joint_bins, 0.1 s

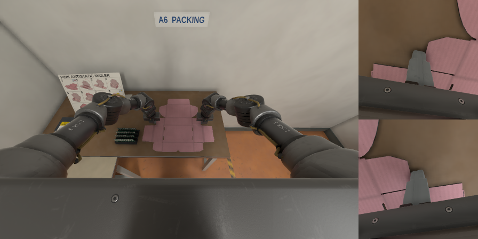R joints 62 6 -113 39 -47 -5 -51, 601 -176 813, 14 -1 -99, 0 -100 1, 0. L joints 64 7 -118 41 -44 -1 -48, 603 191 813, 14 0 -99, 0 -100 0, 0. Torso joints 937. Base. Head 0 58. Camera 118 0 1619, 53 0 -85, 0 -100 0

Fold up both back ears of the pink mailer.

128 128 129 130 127 127 129 0 128 128 128 130 127 127 129 0 128 128 128 128 128 128
